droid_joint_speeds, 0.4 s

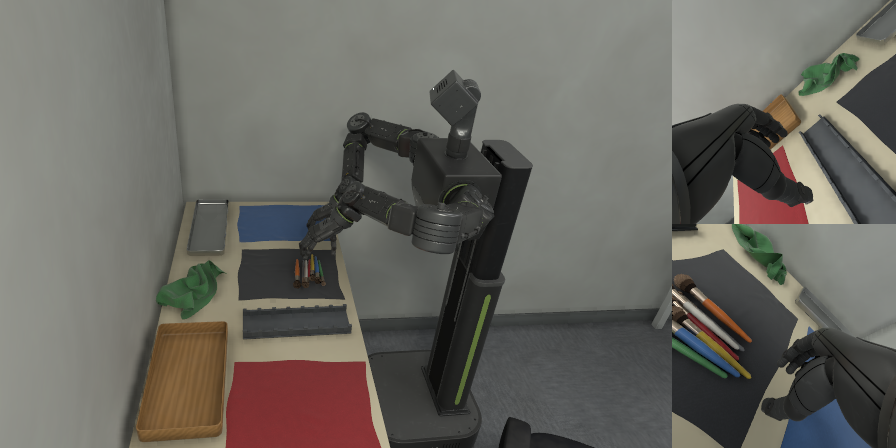R joints 84 63 -119 136 21 -70 98, 402 -208 91, 0 0 -100, 100 -7 0, 40, tips 13 13 105, 18 65 106, 3 66 105, -11 66 102, -23 67 92. L joints 123 52 -120 132 64 -68 86, 461 161 269, 0 0 -100, -100 0 0, 64, tips 13 -1 105, 18 -77 106, 3 -78 105, -10 -78 102, -24 -80 90. Torso joints 737. Base. Camera 636 1297 1069, -16 -84 -52, -99 14 7

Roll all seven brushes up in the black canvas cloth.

[-0.05, 0.01, -0.03, 0.03, -0.10, 0.02, 0.00, 0.50, 0.000, 0.000, 0.000, 0.000, 0.000, 0.000, 0.000, 0.000, 0.000, 0.000, 0.000, 0.000, 0.000, 0.000, 0.000, -0.42, -0.52, -0.04, 0.10, -0.49, -0.18, 0.76, 0.51, 0.000, -0.024, 0.000, 0.000, 0.017, 0.000, 0.000, 0.014, 0.000, 0.000, 0.018, 0.000, 0.001, 0.023, 0.004, -0.002, 0.000, 0.000, 0.000]
